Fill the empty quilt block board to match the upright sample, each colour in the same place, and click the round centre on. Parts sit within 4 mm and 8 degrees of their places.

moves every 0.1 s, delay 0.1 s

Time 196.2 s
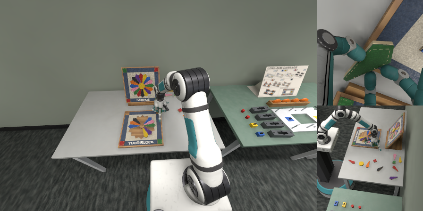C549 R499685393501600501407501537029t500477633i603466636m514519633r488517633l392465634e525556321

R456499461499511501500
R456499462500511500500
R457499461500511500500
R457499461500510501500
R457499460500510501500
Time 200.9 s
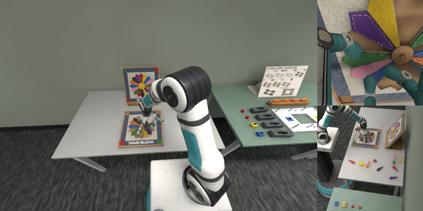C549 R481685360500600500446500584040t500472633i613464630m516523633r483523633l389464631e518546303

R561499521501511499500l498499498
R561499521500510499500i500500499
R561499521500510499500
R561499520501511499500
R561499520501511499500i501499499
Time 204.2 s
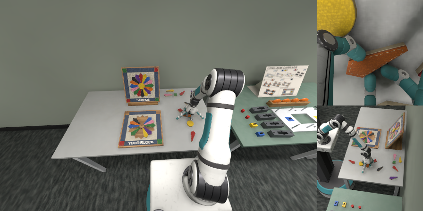C549 R567698391500600500497500600031t500477633i613463629m513519633r486520633l387463629e555559325

Rt500501498i499500500m500499499r501498498l501500500
Rt500503498i497501503m500499498r501497498l502501502
Ri494502505r501498499l503501503
Rt500503499l502501502
R500495499i495501504m500499500l502501501
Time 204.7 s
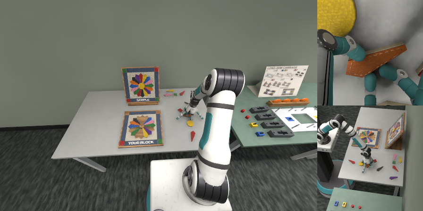C549 R567698391500600500497500600030t500477633i611464631m512518632r486520633l390464632e555559325

R499490499i496501503
R495482497501501500500
R488477494l504501503
R475474489500502500500
R463476484499503500500
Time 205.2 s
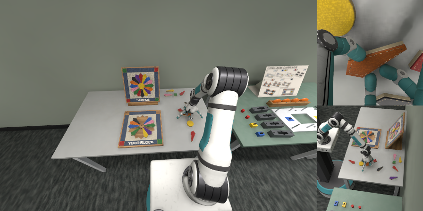C549 R564692390500600501498499600030t500477633i605466636m512518633r487520633l393465634e553554321

R453484479499504501500
R447494477500505501500
R445499476500505501500
R444499476500505501500
R445499476500505501500
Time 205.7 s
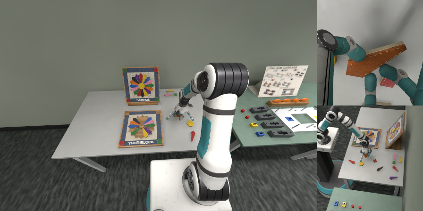C549 R540685379500600501506500600030t500477633i605466636m512518633r487520633l396466637e542546311

R445499476500504501500
R446500476499504501500
R446499476499505501500
R445500477500505502500i499501501r500497499
R446502477500504502500
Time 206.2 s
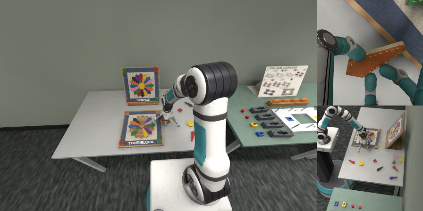C549 R510685366500600500514500599030t500477633i605466636m512518633r487520633l396466637e530544305

R451505479500504501500
R458508482500504501500
R471509487
R483507492500501501500
R493504496500501501500
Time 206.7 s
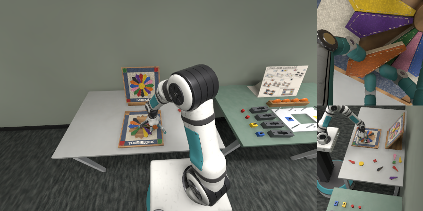C549 R487689356499600501521500598030t500477633i604467637m512518633r486520633l396466637e520545303

hold
hold
hold
hold
R500502499499499501500
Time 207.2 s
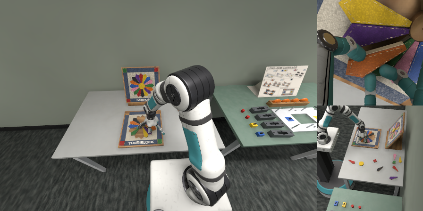C549 R484690356498600501522500598030t500477633i604467637m512518633r486520633l396466637e519546303

R499506499
R497507500
R495506501
R494503502
R494501502
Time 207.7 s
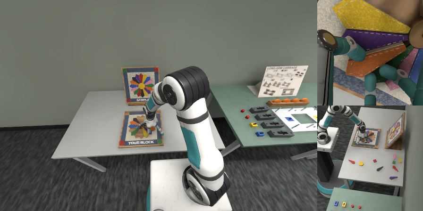C549 R482693356497600499521501598030t500477633i604467637m512518633r486520633l396466637e517548306

R496500501
hold
hold
R501500499t500502499
R501501499t500501500r500499500
Rt500499500m500501500r500501500
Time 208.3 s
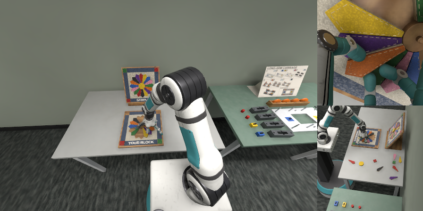C549 R481694357497600500521501598029t500477633i604467637m512518633r486519633l396466637e516549306

Rm501501500r499501500
Rt500498500
Rt500498500m501502500r499502500
Rt500496500m502503500r498503500
R501496499t500496500m503504500r497505500
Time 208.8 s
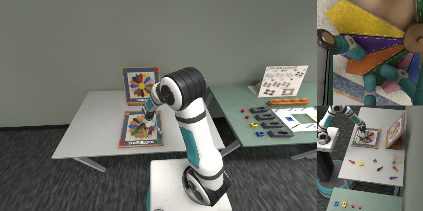C549 R481694357497600500521501598032t500475633i604467637m513519633r485520633l396466637e515549307

R501493499m502503500r497503500
Ri503499498m502502500r499501500l497499498
Rt500500499i506498495l494498495
Ri507497494r501499500l493498494
Ri506498495l494498495
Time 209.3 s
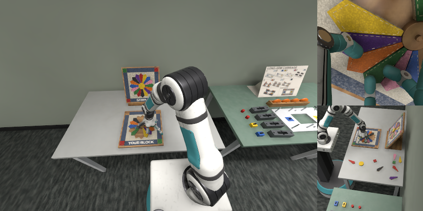C549 R481692356497600500521501598041t500472633i606466635m516522633r483524633l394466635e516548306

hold
Ri502499498l498499498
Rl499500499
R502499499
Ri501500499
hold
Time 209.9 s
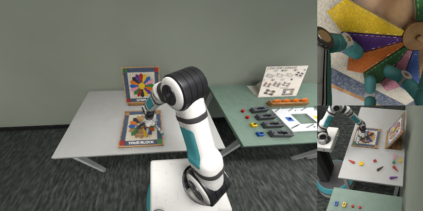C549 R481693356497600500521501598040t500472633i612463630m516523633r483523633l388464629e516548306

hold
R506492504
R514485509500501500500
R527481518500503500500
R538483525500504500500
R547490533500505500500
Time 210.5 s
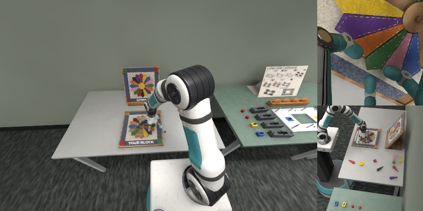C549 R487688361497600499523501597040t500472633i613464629m516523633r483523633l387464629e521546305

R553496537500506499500
R556499539500506499500
R556500539500506499500
R556500539501506499500
R556499539501506498500
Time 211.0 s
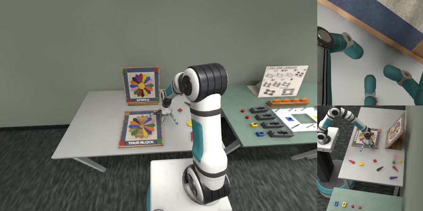C549 R514685380497600499533502594040t500472633i613464629m516523633r483523633l387464629e532548313

R556499539501506499500
R556500539500506499500
R556499539500506499500
R555499540501505499500
R555500539501505499500
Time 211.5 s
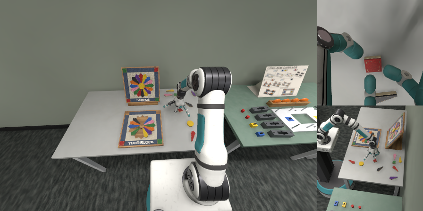C549 R543685402498600499543502590040t500472633i613464629m516523633r483523633l387464629e544557324

R555502538501506499500
R550505535501506499500
R543508530501504499500
R530508521500503499500
R518506512
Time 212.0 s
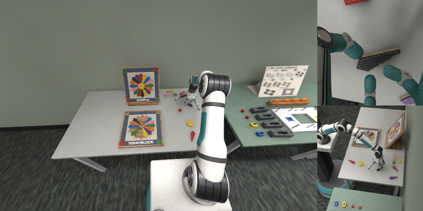C549 R569688422499600500551501586040t500472633i613464629m516523633r483523633l387464629e556572335

R508503505501501499500
hold
hold
hold
hold
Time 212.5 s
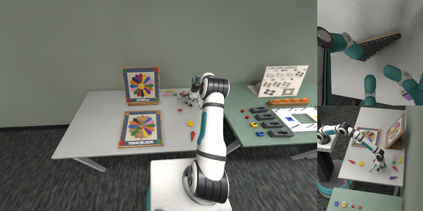C549 R574690425500600500553500585040t500472633i613464629m516523633r483523633l387464629e558576338

hold
R500499500
R499499500
hold
hold
hold
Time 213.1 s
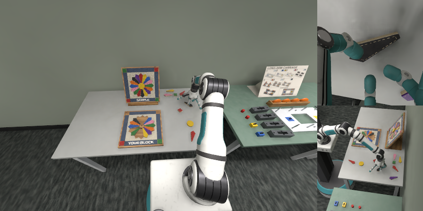C549 R574690425500600500553500585040t500472633i613464629m516523633r483523633l387464629e558577338

R500506499
R500514498
R500518498
R500516499t500502500m499499500r501498500
R500511499t500505500m497496500r503496500
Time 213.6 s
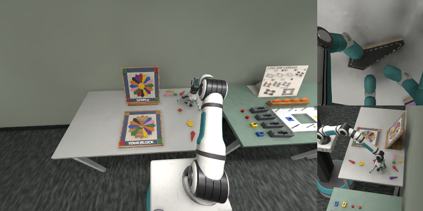C549 R574696425500600500553500585040t500472633i613464629m516523633r483523633l387464629e558579339

R500506499r503496500
R500502499t500505500m497496500r503496500
Rt500504500m497496500r503496500
Rt500499500m497496500r500499499
Rt500501499m500499499r501498498
